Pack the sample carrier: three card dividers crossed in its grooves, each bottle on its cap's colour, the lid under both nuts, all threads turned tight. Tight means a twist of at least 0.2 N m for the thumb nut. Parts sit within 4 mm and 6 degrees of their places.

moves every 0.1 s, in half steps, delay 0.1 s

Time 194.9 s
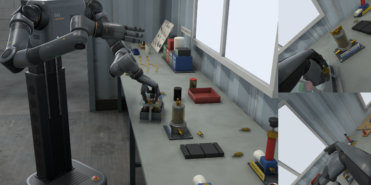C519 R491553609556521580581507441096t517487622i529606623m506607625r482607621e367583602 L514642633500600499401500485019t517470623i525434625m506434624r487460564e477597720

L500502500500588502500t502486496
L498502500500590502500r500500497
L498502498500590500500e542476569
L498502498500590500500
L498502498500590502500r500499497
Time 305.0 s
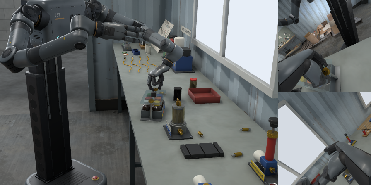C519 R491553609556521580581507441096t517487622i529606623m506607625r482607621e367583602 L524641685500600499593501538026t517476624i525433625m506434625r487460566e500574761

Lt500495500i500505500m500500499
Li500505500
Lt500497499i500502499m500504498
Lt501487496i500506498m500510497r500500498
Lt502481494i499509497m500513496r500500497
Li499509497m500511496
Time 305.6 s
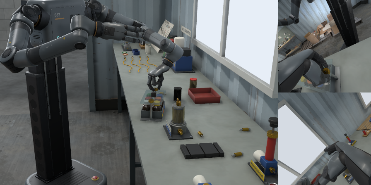C519 R491553609556521580581507441096t517487622i529606623m506607625r482607621e367583602 L524641685500600499593501538020t517472623i525436625m506435624r487460566e500574761

L500500500500504500500i499510497m500511496r500500497
L502500500500518500500i499509497r500500497
L502500500500534500500t502481494
L502500500500540500500r500500497
L502500500500542500500t500479493i499511497m500512496
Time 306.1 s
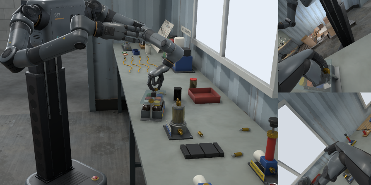C519 R491553609556521580581507441096t517487622i529606623m506607625r482607621e367583602 L524641685500600499597501525018t518471623i525437624m506437624r487460561e501574758

L502498500500542500500t499477492i499513496m500513495r500499497
L502498500500544500500t498475491i499514495m500513495
L502500500500544500500i499515495r500499498e505490465
L502500500502540500500t496475491r500499499
L502500498502526498500t495476491r500499499
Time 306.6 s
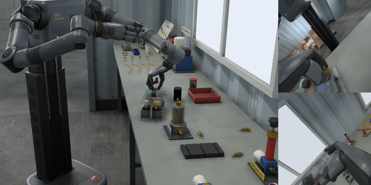C519 R491553609556521580581507441096t517487622i529606623m506607625r482607621e367583602 L524641685499600499599501485016t522470623i525437625m506437625r487459558e502573749

R500500498 Lt494476491i499513495m500515493r500499499
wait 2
L502498496t494482494i499510497m500511496
Lt498494498i500503499m500504499
L502496496t500501500i500499500m500499500
L502496496500496500500i500499500
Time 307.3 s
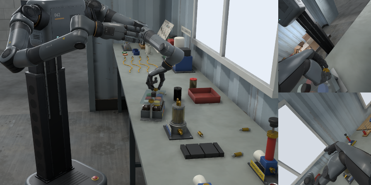C519 R491553609556521580581507441096t517487622i529606623m506607625r482607621e367583602 L524641685500600500597500475016t522469623i525437625m506436625r486457556e502572746

L500496496500468500500t499502500i500499500m500499500
L498498494498438500500t499503500i500499499m500499499
L498500496498424500500t498506500i500496499m500494499r500501502
R502500504 L498502500500426500500t496509500i501493499m500492499r500501505
R502500502 L498500502500448500500t495508500i501492500m500494500r500502506
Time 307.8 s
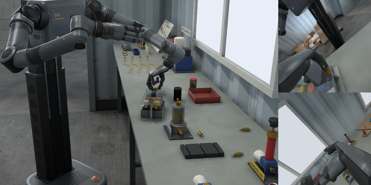C519 R491553609556521580581507441096t517487622i529606623m506607625r482607621e367583602 L524641684500600499599500512024t522474623i525433624m506433625r486458557e502574754

L500500500498474500500t496503500i500496500r500502506
L500500498498490500500r500501505
Lr500500504
hold
L500500502500500500500
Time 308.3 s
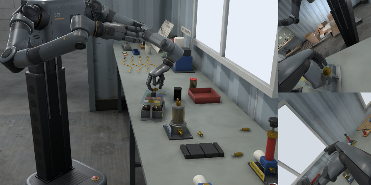C519 R491553609556521580581507441096t517487622i529606623m506607625r482607621e367583602 L524641684500600499593501538037t517480623i526426624m506427625r487460565e500574761

Lt499498501i500501501m500503500
L500500500t499496501i500504501m500505500
L500502498t500496500m500505500
Lt500494500i499506500m500506500
Lt500494500i499507500m500506500
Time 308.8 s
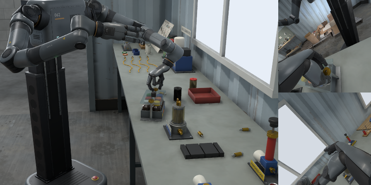C519 R491553609556521580581507441096t517487622i529606623m506607625r482607621e367583602 L524641684500600499593501538030t517477624i526429625m506431625r487460566e500574761

R498500500 L500500498i499507500m500506500
Lt500501500i499507500m500506500
Li500501499m500506499
Lm500506500
Lt500496499i500505499m500501500
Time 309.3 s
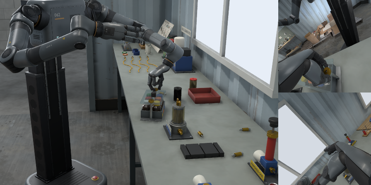C519 R491553609556521580581507441096t517487622i529606623m506607625r482607621e367583602 L524641684500600499593501538022t517475624i525435626m506439625r487460566e500574760

Lt501486497i499510498m500503498r500500499
Lt502478494i499514497m500506496r500500497
Lt502477493i499515496m500508496
L500500500500504500500t502475492i499516495m500509496r500500497
L500500500500522500500t503473491i499518494m500510495r500500497e506492479
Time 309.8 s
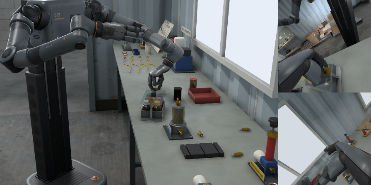C519 R491553609556521580581507441096t517487622i529606623m506607625r482607621e367583602 L524641683499600499593501538018t517473624i525435626m506441624r487460564e500574760

L498500500500540500500t503471489i498519493m500511494
L498500500500548500500m500511495r500500497
L498498502502550500500t501471489m500510495r500500497
R500498502 L496498504502550500500
L497498506500550500500i498521493m500506497r500499498
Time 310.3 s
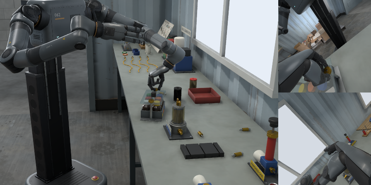C519 R491554609556521580581507441096t517487622i529606623m506607625r482607621e367583602 L524641683499600499600501504014t516470623i525435626m506445623r487460560e502573751

L497498508500550500500
L499498508502546498500i498521492m500502499r500499498
L499500508502530498500m500499501r500499499
hold
Li498523492m500496502r500499499
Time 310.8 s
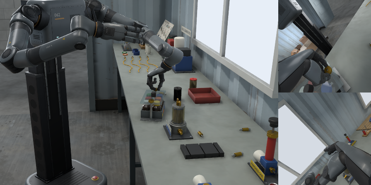C519 R491554609556521580581507441096t517487622i529606623m506607625r482607621e367582602 L524641682500600499594500465011t518470623i525434626m506451620r487458557e502573744

hold
Lt501479493i499517495m500497502
R498498504 Lt500493498i499506498m500499500r500500501
L499498510t500501500i500500499
Lt500502500i500499500
L501496510500494500500t500501500i500498500m500497501
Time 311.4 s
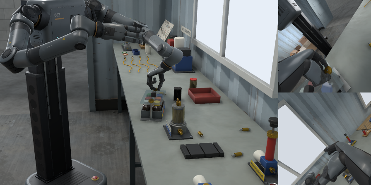C519 R491554609556521580581507441096t517487622i529606623m506607625r482607621e367583602 L523641683500600499593500464014t518473624i525433626m506451619r486457557e502573744

L503498512500462500500t500501499i500497500m500496501
L505500514502426500500t500504500i500495500m500489503r500501501e500500554
L505502514502410500500t499510500i501493499m500477504r500501504e498500570
R498498504 L503504514502412500500t499507500i500495499m500475504r500501505e494502575
R500498506 L501502510500438502500t499503500i500498499m500476503r500501505
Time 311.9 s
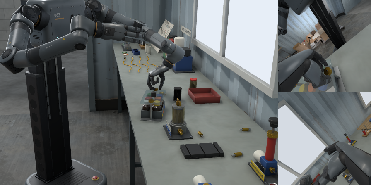C519 R491554609556521580581507441096t517487622i529606623m506607625r482607621e367582602 L524641684500600499599500516031t517479623i526427625m506436623r487458560e502573753

R500498500 L500498500498468500500t500499500m500491501r500501505
R498500494 L498500494i500501500m500501501r500501504
Lm500506500
R498502498 L498500498m500505500r500500502
hold
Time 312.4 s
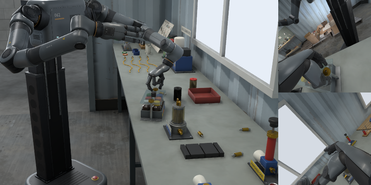C519 R491553609556521580581507442096t517487622i529606623m506607625r482607621e367583602 L524641684500600499593500537038t517480623i526427625m506425625r487460566e501573761

hold
L500500502
R502500500 L500500502
L500500504
hold
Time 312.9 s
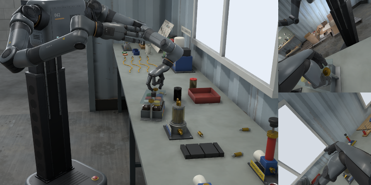C519 R491553609556521580581507441096t517487622i529606623m506607625r482607621e367583602 L524641684500600499593501537037t517480623i526427625m506427624r487460567e501573761

hold
R500498502 L500500502
hold
Lt500496500i500505500m500505500
L500504500
Li500505500m500505500
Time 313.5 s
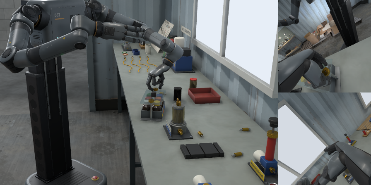C519 R491553609556521580581507441096t517487622i529606623m506607625r482607621e367583602 L524641685500600499593501537035t517479623i526428625m506427624r487460567e501573762

L500502500t500496500i500505500m500505500
Li500505500m500505500
Lt500496500i499505500m500505500
Lt500496500i500501500m500499500
Lt500496500
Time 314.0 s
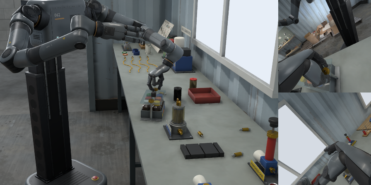C519 R491553609556521580581507441096t517487622i529606623m506607625r482607621e367583602 L524642685500600499593501537023t517474623i525435625m506434625r487460567e501574762

Lt500496499i500504499m500504499
Lt501486496i499511497m500511496r500500497
Lt501484495i499512497m500512496
Lt502482494i499513496m500512495r500500497
Lt502480493m500512495r500500497
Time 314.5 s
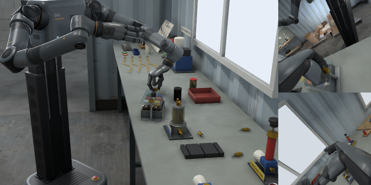C519 R491553609556521580581507441096t517487622i529606623m506607625r482607621e367583602 L524642685500600499593501537019t517471623i525436625m506435625r487459565e501574762

R500500500 Lt502479493r500500497
Li499513496m500512495r500500497
L500500500500512500500t503477492i499514495m500513495r500500497
L502500500500534500500t503474490i499516494m500515494
L502500500500552500500t503472489m500515493r500499497
